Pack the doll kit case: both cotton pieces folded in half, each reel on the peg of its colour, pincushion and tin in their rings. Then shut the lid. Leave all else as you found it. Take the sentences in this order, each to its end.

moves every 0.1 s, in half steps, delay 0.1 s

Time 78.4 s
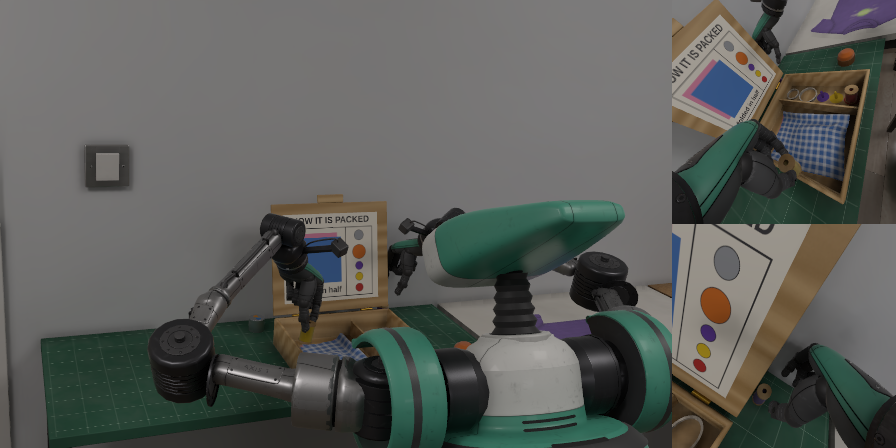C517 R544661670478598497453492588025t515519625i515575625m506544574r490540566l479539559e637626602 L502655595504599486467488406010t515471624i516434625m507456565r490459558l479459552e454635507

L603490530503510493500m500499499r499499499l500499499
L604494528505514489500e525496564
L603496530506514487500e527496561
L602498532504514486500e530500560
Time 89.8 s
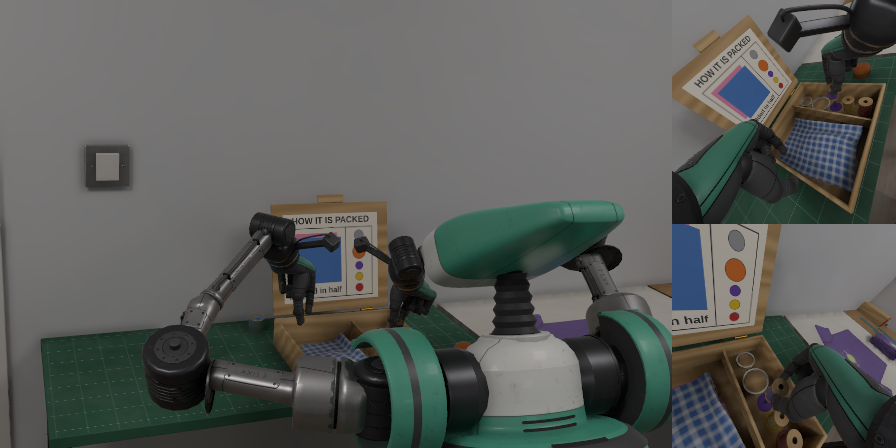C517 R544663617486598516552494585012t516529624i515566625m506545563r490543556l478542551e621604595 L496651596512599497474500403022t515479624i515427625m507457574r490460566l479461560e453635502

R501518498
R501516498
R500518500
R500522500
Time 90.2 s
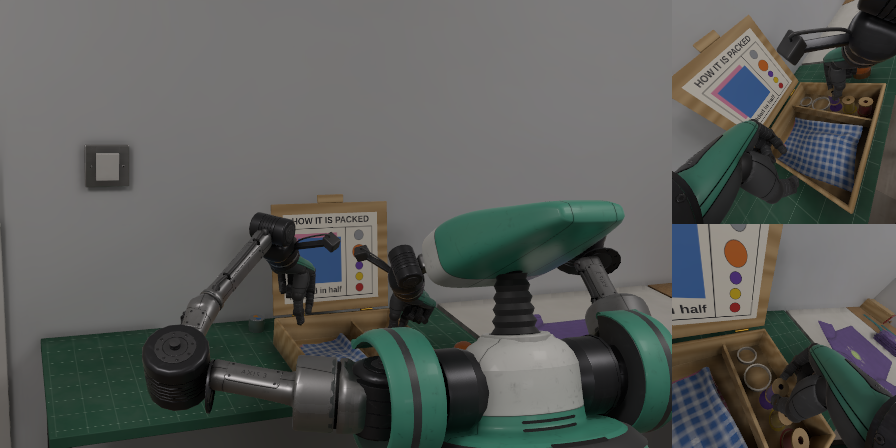C517 R545667617486598515553495585012t516529624i515566625m506545563r490543556l478542551e621606596 L496651596512599497474500403022t515479624i515427625m507457574r490460566l479461560e453635502

R500526500
R500524500
R501516498
hold
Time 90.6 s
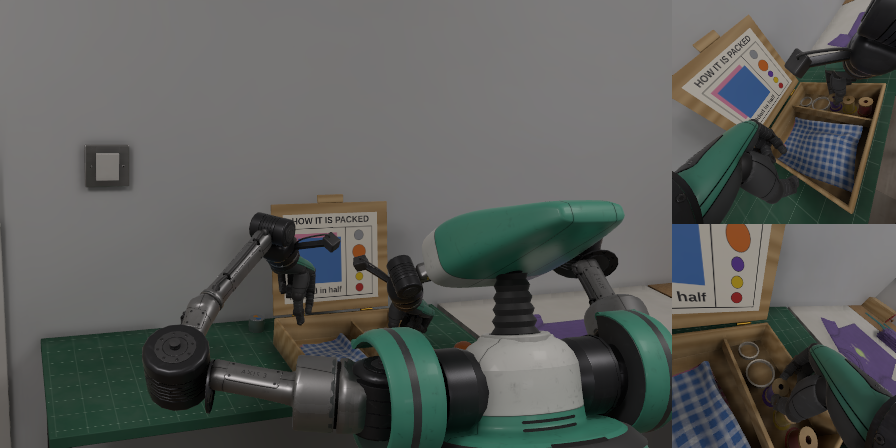C517 R544672617486598515552495585012t516529624i515566625m506545563r490543556l478542551e620607596 L496651596512599497474500403022t515479624i515427625m507457574r490460566l479461560e453635502

Rt501516495
hold
Rt500512497i501489497
Rt500504499i500496499
Rt500499500i500501500
Rt500498500
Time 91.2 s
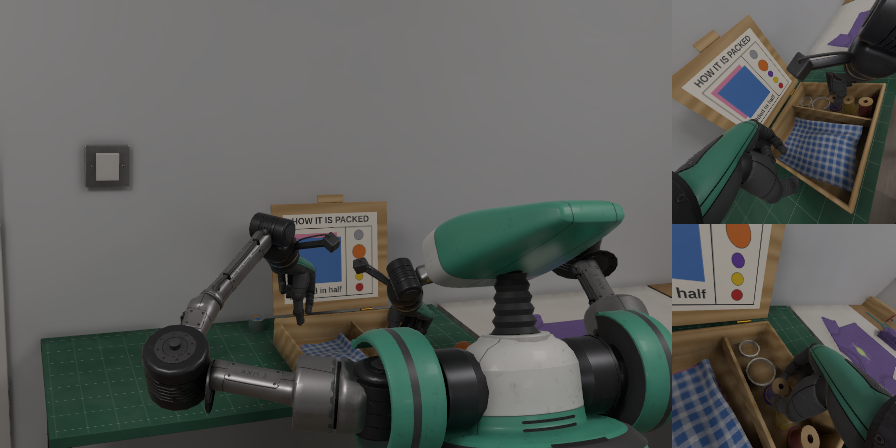C517 R544672617486598515552495585013t516528624i515567625m506545563r490543556l478542551e620608596 L496651596512599497474500403022t515479624i515427625m507457574r490460566l479461560e453635502

Rt500498500i500502500
Rt500498500i500502500
R500498500t500494500i500505500m500499502r500499501l500499501
Rt500494500m500499506r500499502
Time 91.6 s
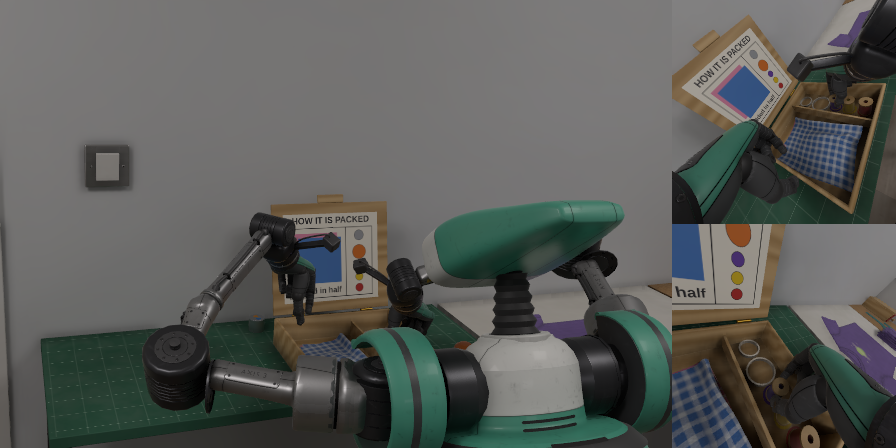C517 R545672617486598515552495585018t516525624i515570625m506545563r490543556l478542551e620608596 L496651596512599497474500403022t515479624i515427625m507457574r490460566l479461560e453635502

Rm500498507r500498506l501498505
Rt499498500m500499507r500499504l501499504
R500496500m500500505r500499507l501498504 L501496498
R500482500m500501504r500499505l501498503 L505488489
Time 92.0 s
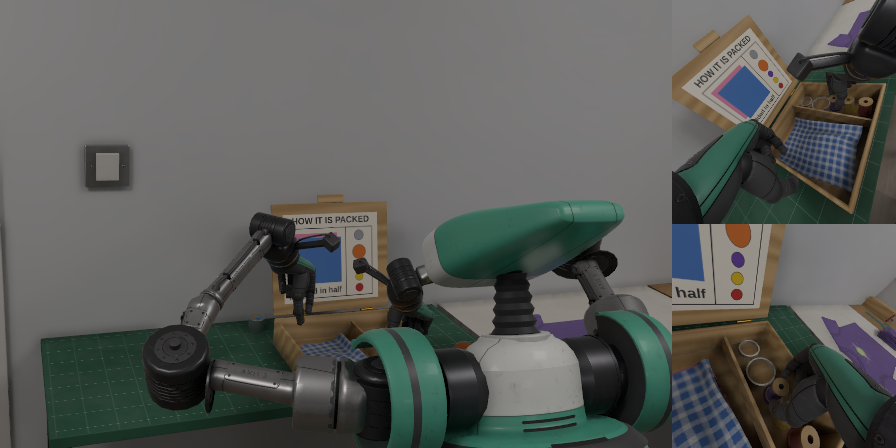C517 R544672617486598515552495585023t515521624i515573625m506543572r490541562l479539556e620608596 L496651596512599497474500403022t515479624i515427625m507457574r490460566l479461560e453635502

R502464501r500499503l500499503 L510476478
R506440501500498500500r500500502 L513464466
R514428502499494497500 L516460461
R538450509496482494500l500501501 L513464466
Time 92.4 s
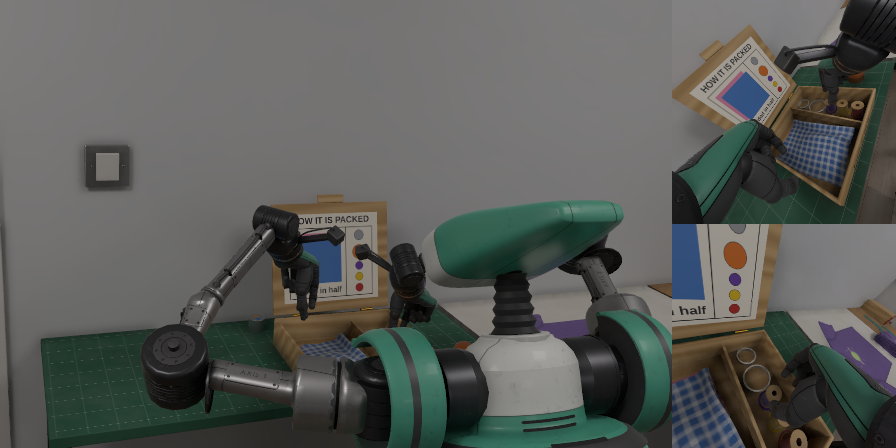C517 R546661617486598515551494586023t515520624i515573625m506544574r490540566l479538559e624604595 L499645590512599497474500403022t515479624i515427625m507457574r490460566l479461560e453634499

R561484515495472491500 L511474476
R574502521494468489500 L508486488
R575502519494466489500
R576496517494466489500e600508484
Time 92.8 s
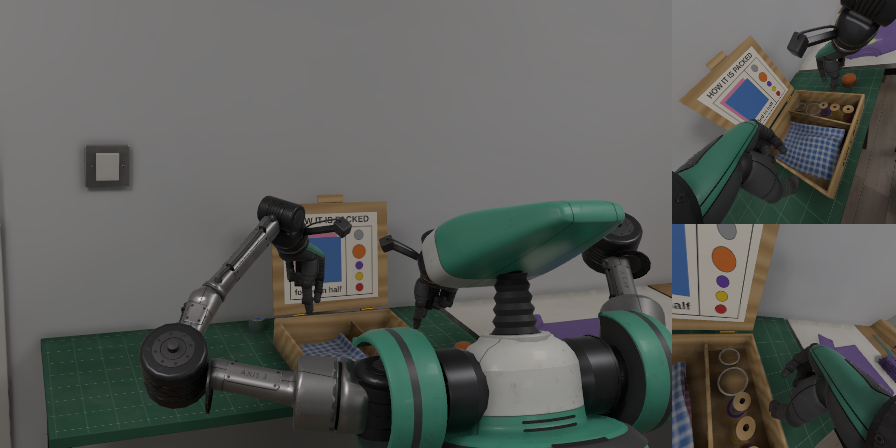C517 R558659620490599508533495594023t515520624i515573625m506544574r490540566l478539559e637604595 L500641586512599497474500403022t515479624i515427625m507457574r490460566l479461560e453633498

R581492515492466488500
R585488512492468488500
R584488510494470489500
R558504507495480491500
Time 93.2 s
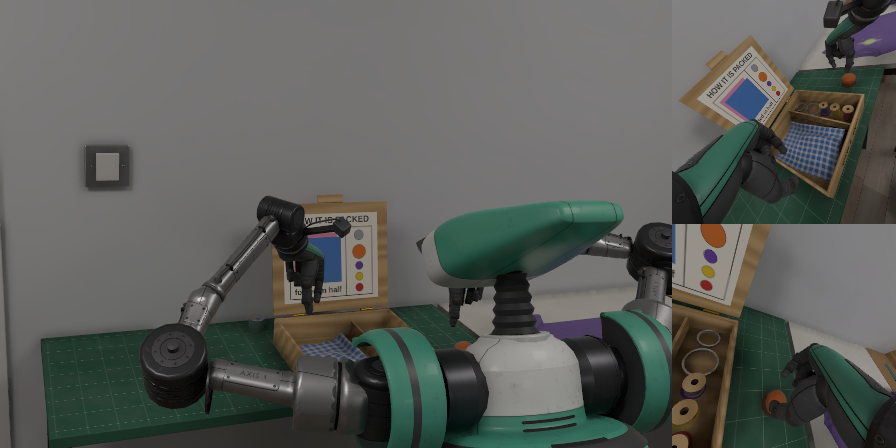C517 R575658623497600502509499600023t515520624i515573625m506544574r490540566l478539559e658607591 L500641586512599497474500403022t515479624i515427625m507457574r490460566l479461560e453633498

R530522503498490495500
R511522501499496497500
hold
R500500500
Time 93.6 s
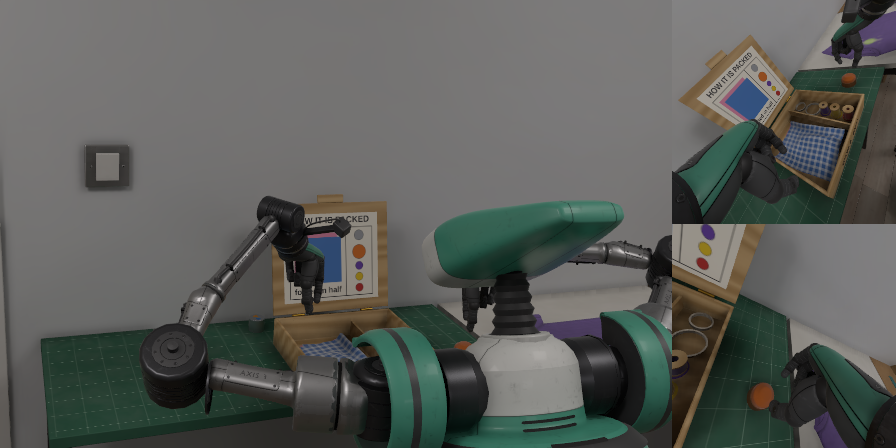C517 R582661624500600500501500600023t515520624i515573625m506544574r490540566l478539559e667612588 L500641586512599497474500403022t515479624i515427625m507457574r490460566l479461560e453633498

hold
hold
R500508500t500497500i500503500
R500516500t500492500i500508500
R500524500t500491500i500509500
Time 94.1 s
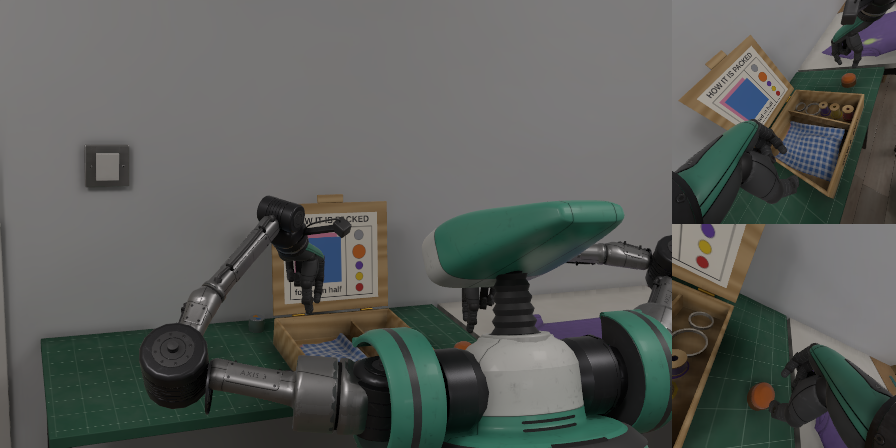C517 R582663624500600500501500600028t515517625i515577625m506544574r490540566l478539559e667612588 L500641586512599497474500403022t515479624i515427625m507457574r490460566l479461560e453633498

R500526500
R500526500
R500524500
R501522498
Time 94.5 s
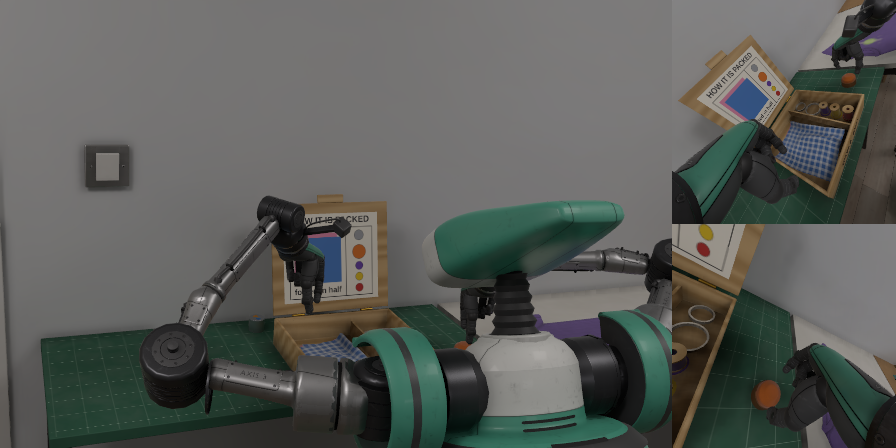C517 R582667624500600500501500600037t515511624i515583625m506544574r490540566l478539559e667614589 L500641586512599497474500403022t515479624i515427625m507457574r490460566l479461560e453633498

R501518498e498496499
R500516500e500498500
R500514500
R500516500
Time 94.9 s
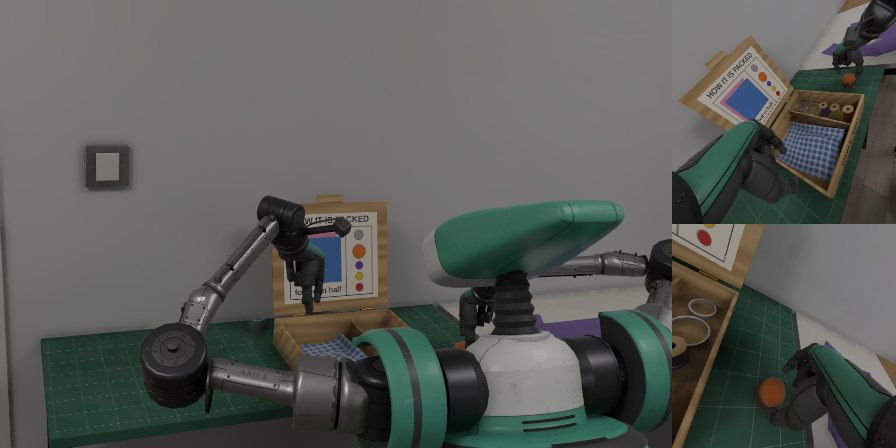C517 R582671624500600500501500600037t515511624i515583625m506544574r490540566l478539559e667614589 L500641586512599497474500403022t515479624i515427625m507457574r490460566l479461560e453633498

R500514500
R500514500
R500512500
R500508500
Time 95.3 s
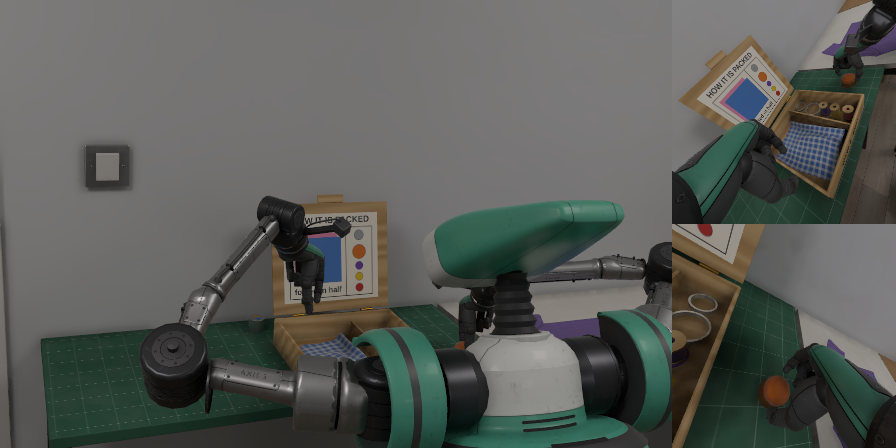C517 R582675624500600500501500600037t515511624i515583625m506544574r490540566l478539559e666615590 L500641586512599497474500403022t515479624i515427625m507457574r490460566l479461560e453633498

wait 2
R501498498
Rt500504500i500497500
Rt500507500i500495500
Ri500495500
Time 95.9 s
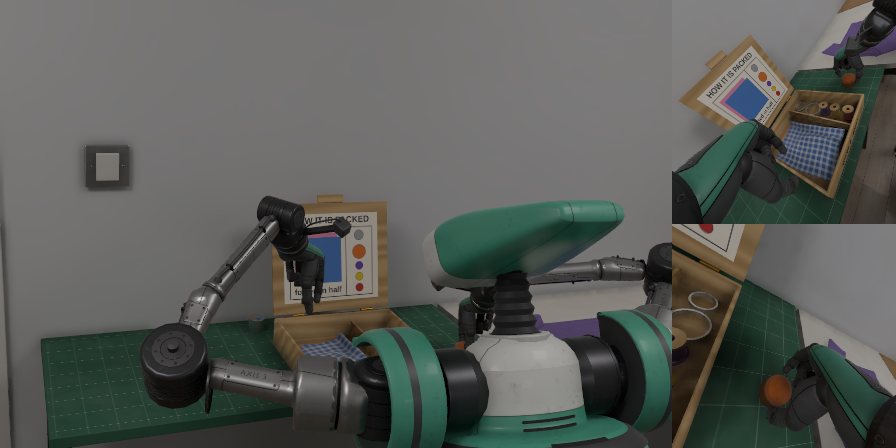C517 R582675624500600500501500600035t515513624i515581625m506544574r490540566l478539559e666616590 L500641586512599497474500403022t515479624i515427625m507457574r490460566l479461560e453633498

Rt500504500i500495500
Rt500503500i500495500
Rt500504500i500495500
Rt500504500i500495500
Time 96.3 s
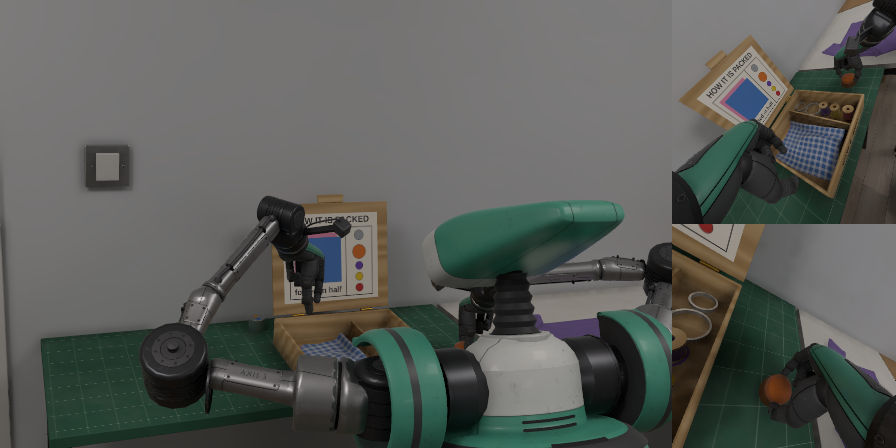C517 R582675624500600500501500600027t515518625i515576625m506544574r490540566l478539559e666616590 L500641586512599497474500403022t515479624i515427625m507457574r490460566l479461560e453633498

Rt500503499i500497499
Rt501508498i501492498m500500498r500500498l501500498
Rt501514497i501487497m500500497r500500497
R500498500i501487498m500500497l501500497
R500486500t501514498i501486498m500500497r500500497
R498472499m500500497r500500497l501500498
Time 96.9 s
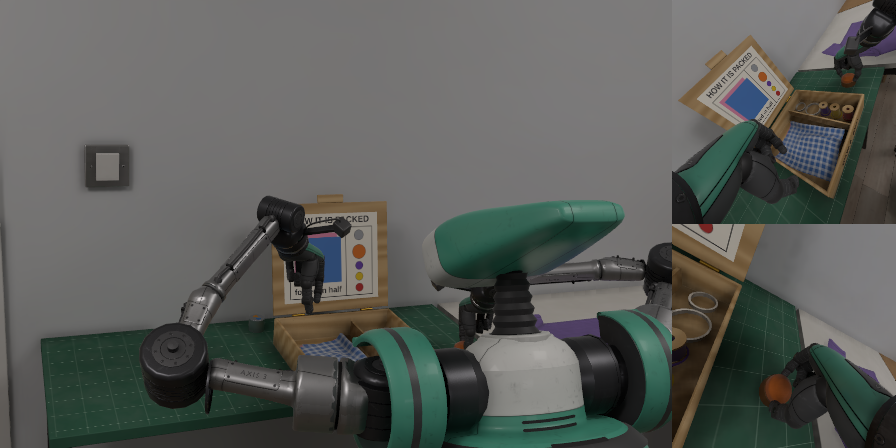C517 R582675624500600500501500600024t515520624i515573625m506544571r490540564l479539557e666616590 L500641586512599497474500403022t515479624i515427625m507457574r490460566l479461560e453633498

R491452500501502503500m500500497r500500497l500500498
R478438501500504504500t501514497i502486497m500500497r500500497l500500498
R452440504501510507500
R424450507501516512500m500500497r500501497l500501498e432464519
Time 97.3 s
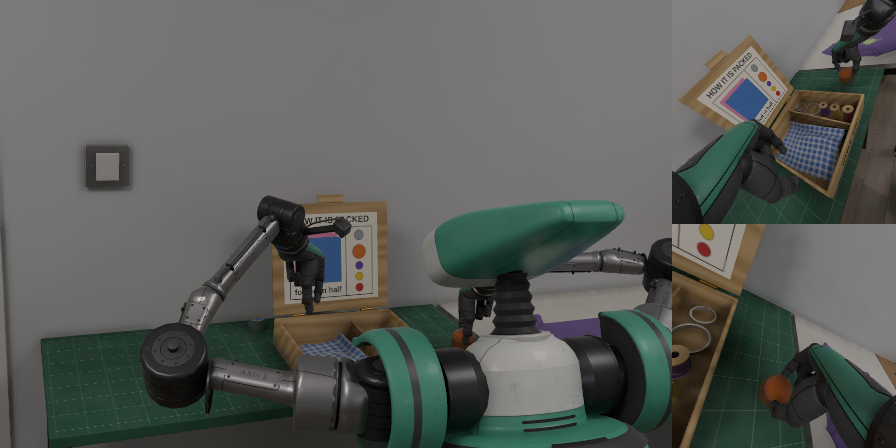C517 R578665624498600500504500600024t515520624i515573625m506544567r490540560l479539554e662611591 L500641586512599497474500403022t515479624i515427625m507457574r490460566l479461560e453633498

R410460509503518512500e411464521
R405466511502518510500m500500497l500501498e403470519
R403472510501518503500m500501498r499501498
R404478509498516495500
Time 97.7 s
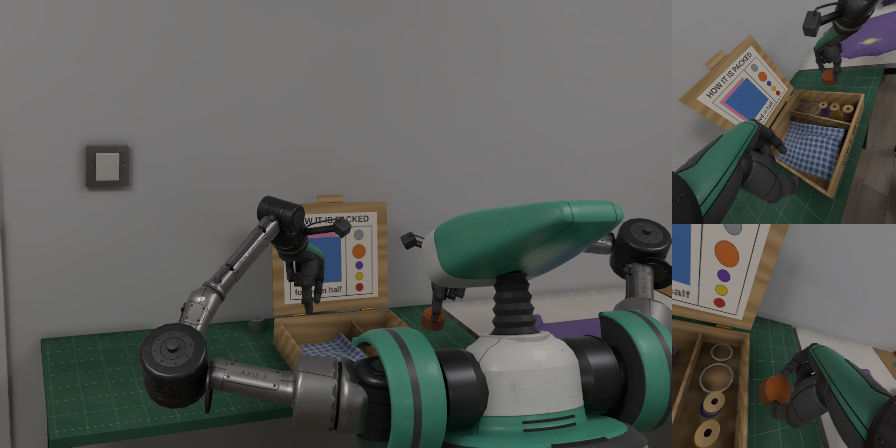C517 R561657626491600502515499599024t515520624i515573625m506544564r490541558l479540552e648606594 L500641586512599497474500403022t515479624i515427625m507457574r490460566l479461560e453633498

R406486508496514489500
R418498506495512487500r500502499l500501499
R448516503
R478528501499502497500
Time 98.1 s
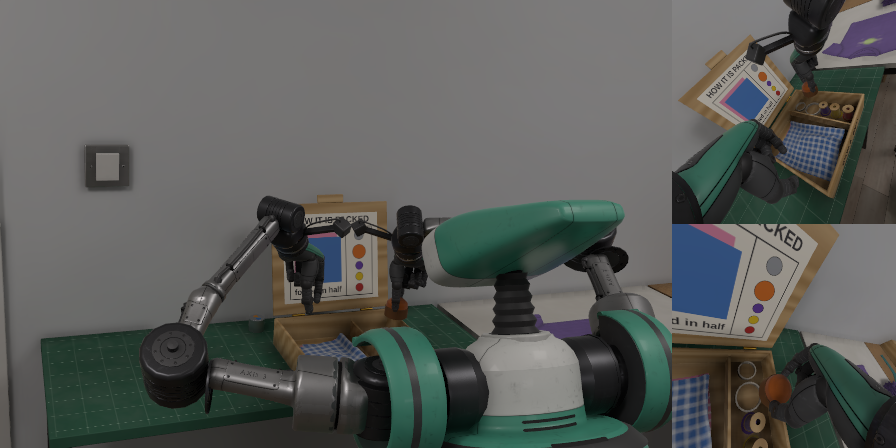C517 R542655628499600500526500597024t515520624i515573625m506545563r490542556l478541551e622603595 L500641586512599497474500403022t515479624i515427625m507457574r490460566l479461560e453633498

R497522501
hold
R500498500502500501500
hold
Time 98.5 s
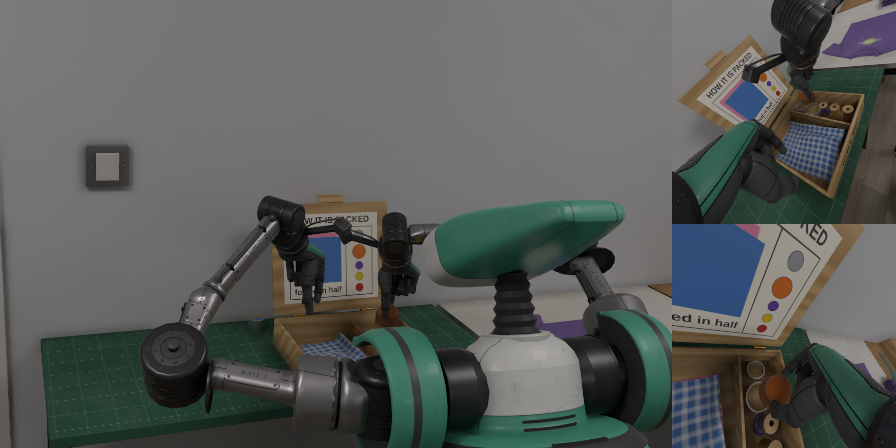C517 R540659628500600499527501596024t515520624i515573625m506545563r490543556l478541551e618605595 L500641587512599497474500403022t515479624i515427625m507457574r490460566l479461560e453633498

hold
hold
R502520501
R500542500
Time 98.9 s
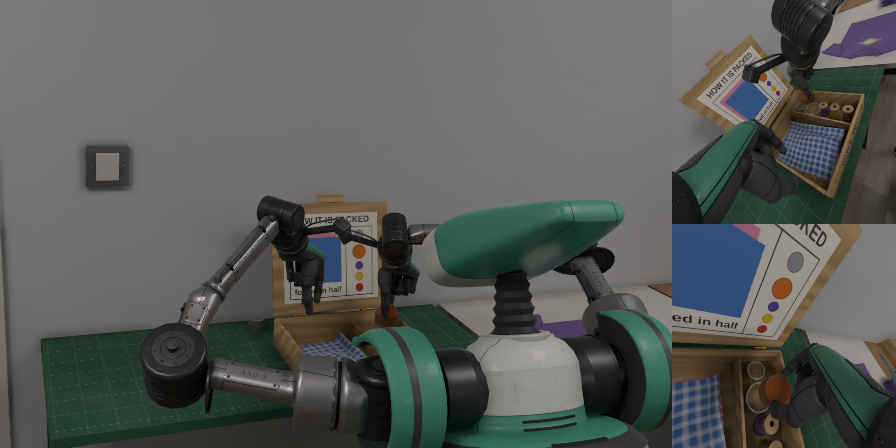C517 R539659628500600500527500596024t515520624i515573625m506545563r490543556l478541551e618606595 L500641586512599497474500403022t515479624i515427625m507457574r490460566l479461560e453633498

R500552500
R500548500
R500536500
R501524498
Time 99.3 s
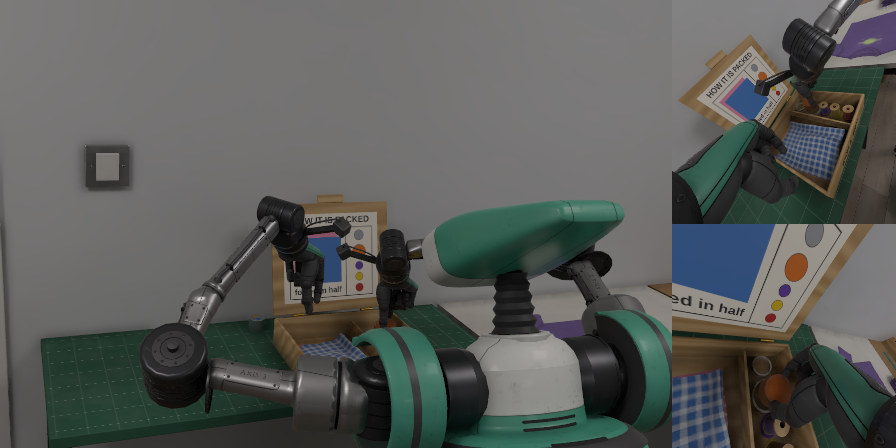C517 R539669628500600500527500596024t515520624i515573625m506545563r490543556l478541551e617610597 L500641586512599497474500403022t515479624i515427625m507457574r490460566l479461560e453633498

R503518499
R502518501
R500512500
hold
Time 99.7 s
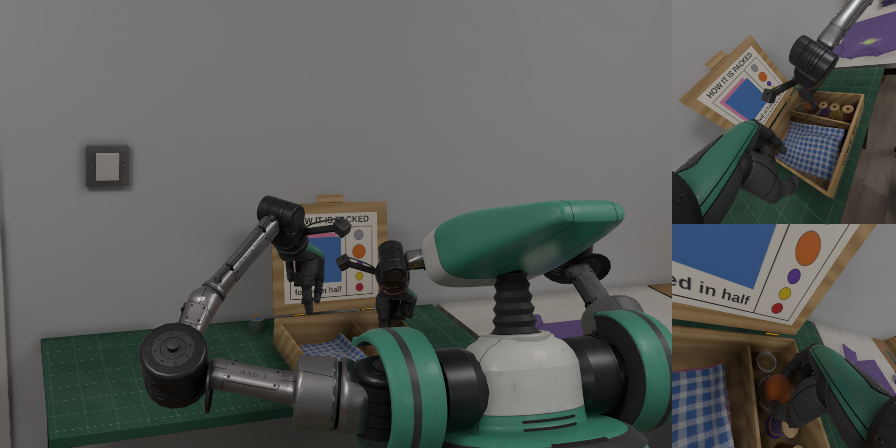C517 R540674628500600500527500596024t515520624i515573625m506545563r490543556l478541551e617611597 L500641586512599497474500403022t515479624i515427625m507457574r490460566l479461560e453633498

hold
hold
Rt500507499i501493499 Lt500506500i500494500
Rt500501500i500499500
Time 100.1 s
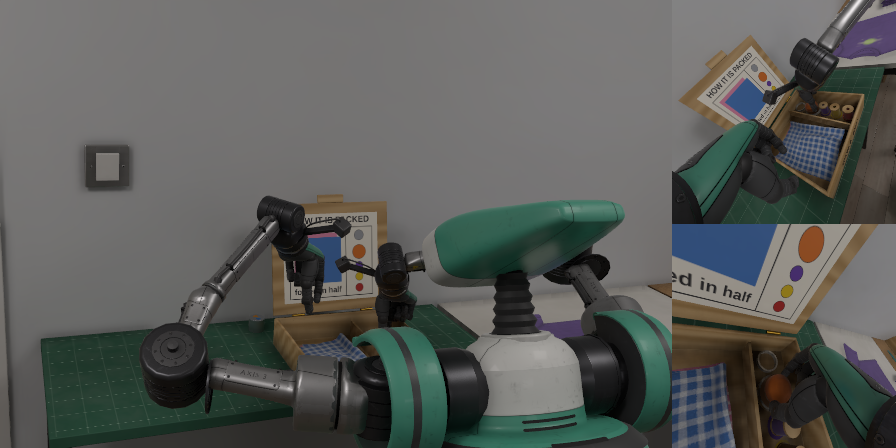C517 R539674628500600500527500596024t515520624i515573625m506545563r490543556l478541551e617611597 L500641586512599497474500403022t515479624i515427625m507457574r490460566l479461560e453633498

Rt500499500i500501500
Rt500499500i500502500
Rt500498500i500502500
Rt500497500i500502500
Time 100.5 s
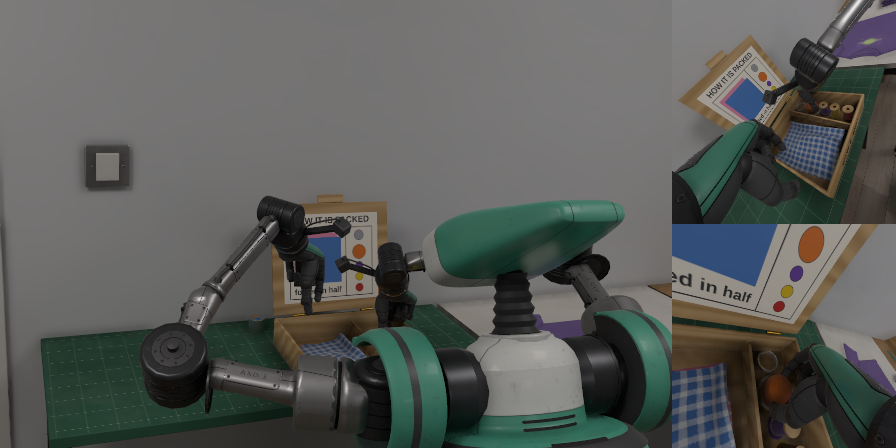C517 R539674628500600500527500596027t515518624i515575626m506545563r490543556l478541551e617611597 L500641586512599497474500403031t515485624i515421625m507457574r490460566l479461560e453633498

Rt500497500i500503500
Rm500499505r500498504l500499504
Rm500498507r500499503l500499503
Rm500498508r500498506l501498505
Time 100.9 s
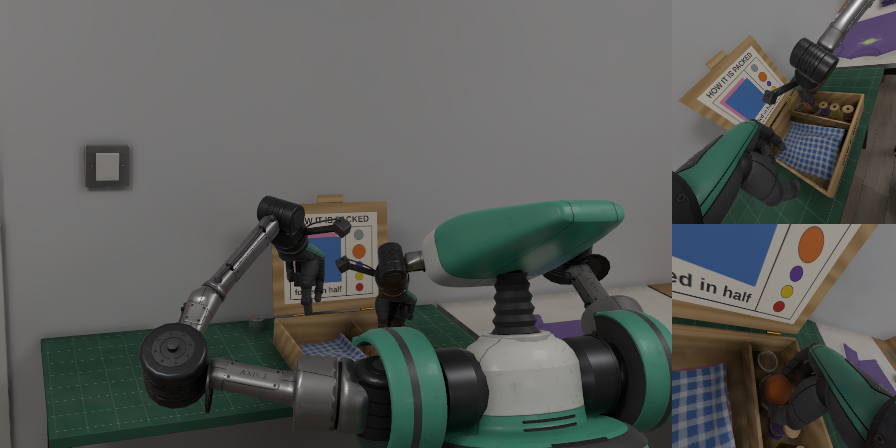C517 R539674628500600500527500596031t515515624i515578625m506544566r490542558l478541553e617611597 L500641586512599497474500403031t515485624i515421625m507457574r490460566l479461560e453633498

R500490500m500500506r500499504l500500503 L495502506500496500500
R500476500r500500504l500500503 L484506521499488497500
R503454499m500501502r500500502l500500503 L474512538499478493500
R505432498501500498500r500500502l501500502 L463518551500470491500
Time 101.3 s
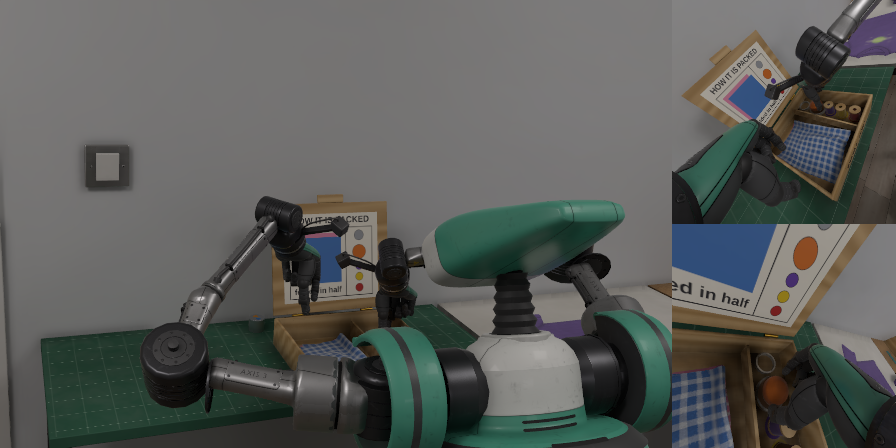C517 R539669628500600500527500596031t515515624i515578625m506544573r490541563l478540557e618609597 L497643591515599497483500402031t515485624i515421625m507457574r490460566l479461560e453633500

R525424498507496499500m500500501r500500502e529458485 L458520558500464491500
R555434495516488499500r500500502l501500501 L455520559500462491500
R582444494521484498500r500499501 L455520561501464489500
R593448494516484499500r500499501l500499501 L456520561502464490500
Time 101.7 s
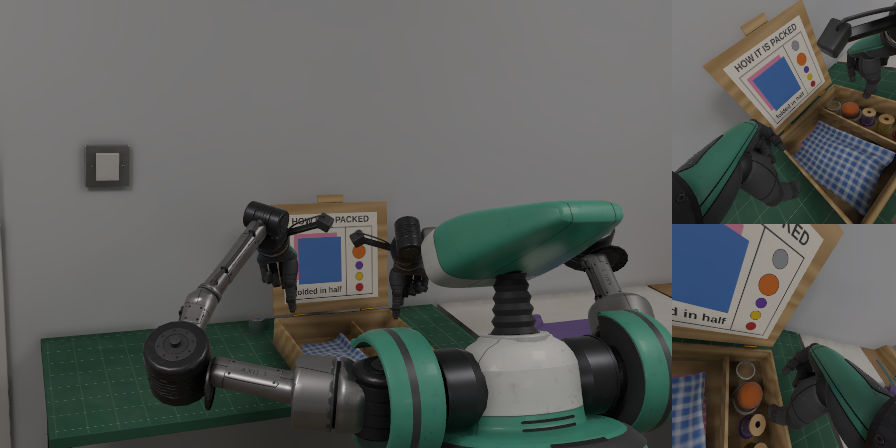C517 R550655628500600510520490597031t515515624i515578625m506543574r490541565l479540559e630601594 L488647604523597501508499400031t515485624i515421625m507457574r490460566l479461560e453635505

R591450498509484500500 L456522561502462490500
R590450501500484500500 L455522561504462491500e504500524
R590450501494486499500 L455520561504462491500
R591448502490486498500 L455520559506462492500
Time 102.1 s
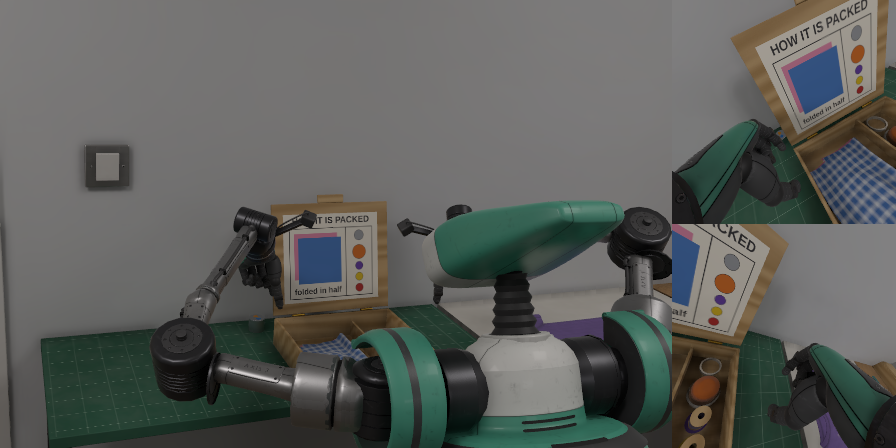C517 R569644628498599512509488599031t515515624i515578625m506543574r490540566l478539560e653601589 L479652617528595510535499406031t515485624i515421625m507457574r490460566l479461560e454636511

R589448503488486497500 L457520560506464492500
R586450504486486496500e572532478 L457520560506464492500
R574456506488488497500 L457522560506462492500
R557468504490492498500 L458524558508464493500
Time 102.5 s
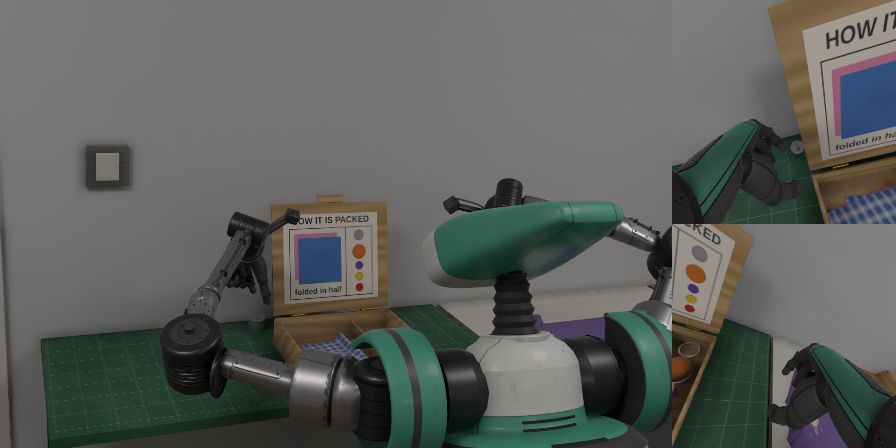C517 R587634628499600503499497600031t515515624i515578625m506543574r490540566l478539560e669607584 L470657630530593521558499419031t515485624i515421625m507457574r490460566l479461560e457637518

R535478501494494499500 L469528549507470494500
R515488500 L488534536503482497500
L502530521503492499500
L503514508
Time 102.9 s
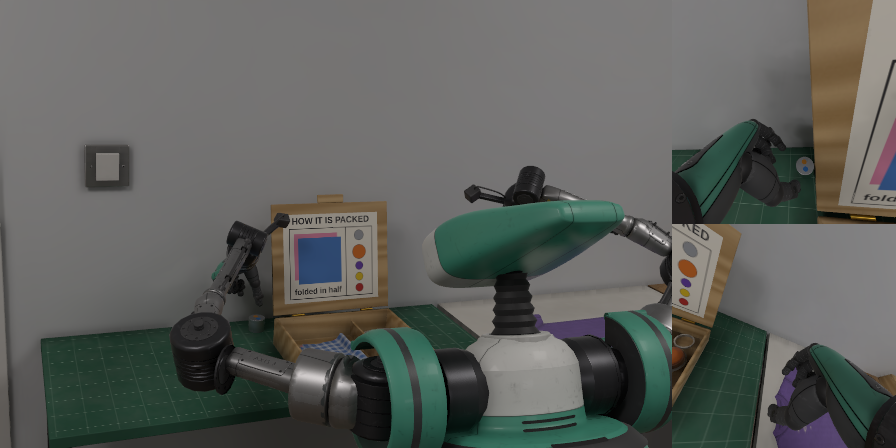C517 R591631629499600500496500600031t515515624i515578625m506543574r490540566l478539560e672608583 L466663638530591528569499428031t515485624i515421625m507457574r490460566l479461560e459639524

hold
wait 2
L500500500
hold
hold
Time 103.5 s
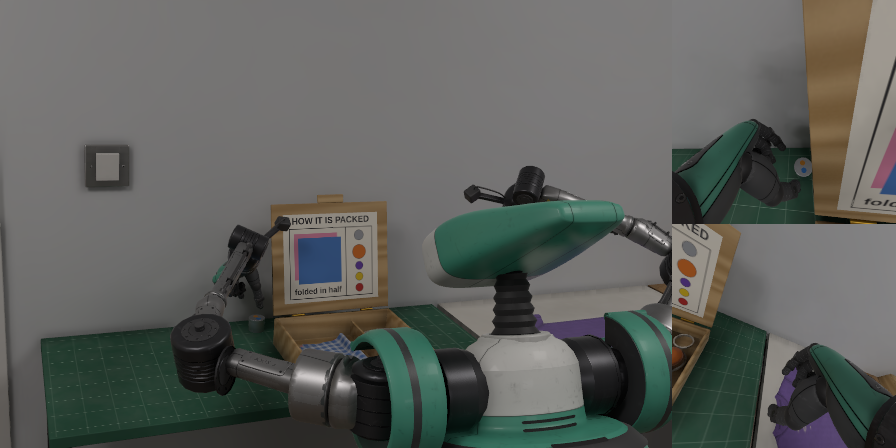C517 R591631629500600500496500600031t515515624i515578625m506543574r490540566l478539560e672608583 L466664639530591528570500428031t515485624i515421625m507457574r490460566l479461560e459640524

hold
L504514506
L507532514
L510540518
L509538515e506506511
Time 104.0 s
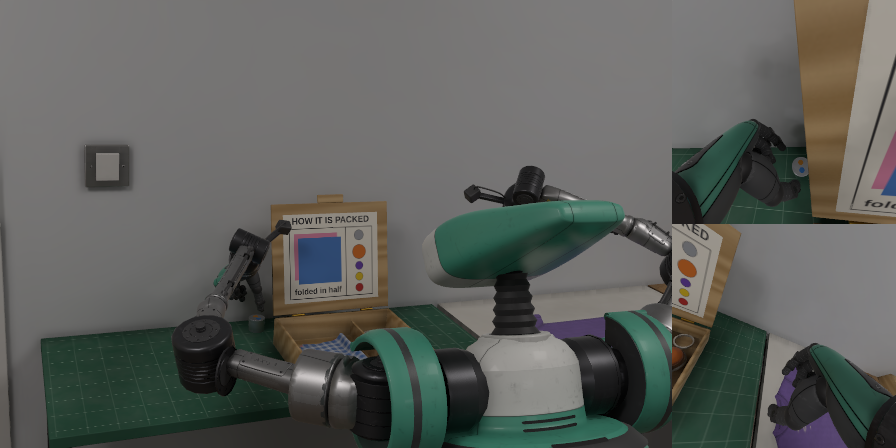C517 R591631629500600500496500600031t515515624i515578625m506543574r490540566l478539560e672608583 L467668641530591528569500428031t515485624i515421625m507457574r490460566l479461560e460642525

L509532513
L509526509
L507526508
L506522507
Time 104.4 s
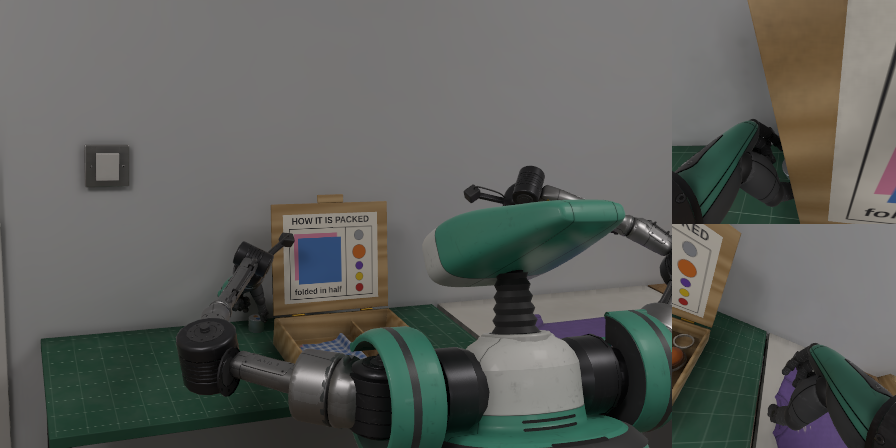C517 R591631629500600500496500600031t515515624i515578625m506543574r490540566l478539560e672608583 L469675643530591528569500428031t515485624i515421625m507457574r490460566l479461560e461643527

L505514504
hold
hold
hold
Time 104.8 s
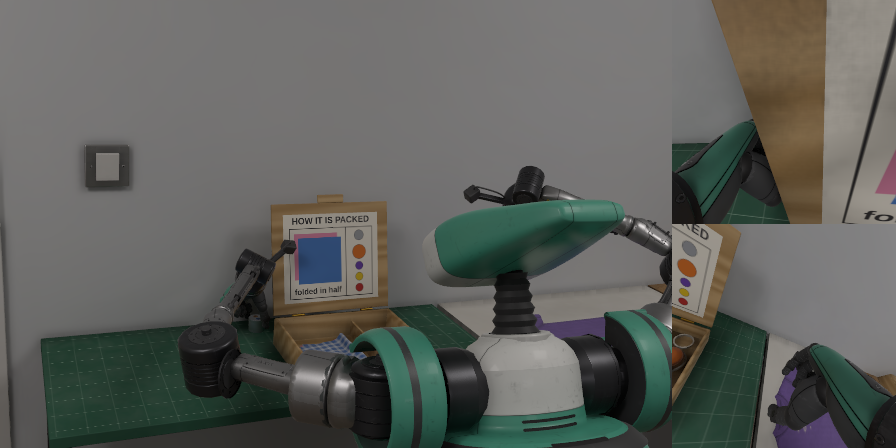C517 R591631629500600500496500600031t515515624i515578625m506543574r490540566l478539560e672608583 L470677644530591528569500428031t515485624i515421625m507457574r490460566l479461560e461644527

Lt500496500i500503500
Lt500494500i500505500
Li500505500
Lt500496500i500505500
Lt500496500i500505500
